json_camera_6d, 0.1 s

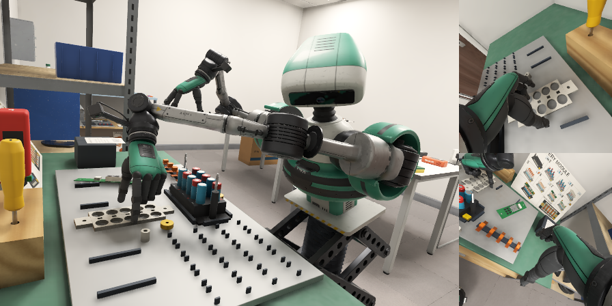R -147 -124 969, -12 96 23, -84 3 -54, 96, tips 15 -12 123, 21 106 124, 4 106 125, -13 107 122, -28 104 102. L -210 110 604, -29 95 12, -56 -27 79, 58, tips 15 3 125, 15 -96 126, 6 -44 74, -10 -40 66, -22 -39 60. Base. Camera 313, 13 -96 -24
{"right": {"position": [-0.147, -0.124, 0.969], "rotation": [0.524, 0.262, -0.810, -0.843, 0.027, -0.537], "gripper": 0.096, "thumb": [0.015, -0.012, 0.123], "index": [0.021, 0.106, 0.124], "middle": [0.004, 0.106, 0.125], "ring": [-0.013, 0.107, 0.122], "little": [-0.028, 0.104, 0.102]}, "left": {"position": [-0.210, 0.110, 0.604], "rotation": [-0.778, -0.163, -0.607, -0.556, -0.272, 0.785], "gripper": 0.058, "thumb": [0.015, 0.003, 0.125], "index": [0.015, -0.096, 0.126], "middle": [0.006, -0.044, 0.074], "ring": [-0.010, -0.040, 0.066], "little": [-0.022, -0.039, 0.060]}, "base": [0.000, 0.000, 0.000]}

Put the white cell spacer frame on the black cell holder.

{"right": {"position": [-0.147, -0.124, 0.969], "rotation": [0.524, 0.262, -0.810, -0.843, 0.027, -0.537], "gripper": 0.096, "thumb": [0.015, -0.012, 0.123], "index": [0.021, 0.106, 0.124], "middle": [0.004, 0.106, 0.125], "ring": [-0.013, 0.107, 0.122], "little": [-0.028, 0.104, 0.102]}, "left": {"position": [-0.211, 0.118, 0.607], "rotation": [-0.778, -0.163, -0.607, -0.556, -0.272, 0.786], "gripper": 0.058, "thumb": [0.015, 0.003, 0.125], "index": [0.015, -0.096, 0.126], "middle": [0.006, -0.044, 0.074], "ring": [-0.010, -0.041, 0.066], "little": [-0.022, -0.039, 0.060]}, "base": [0.000, 0.000, 0.000]}
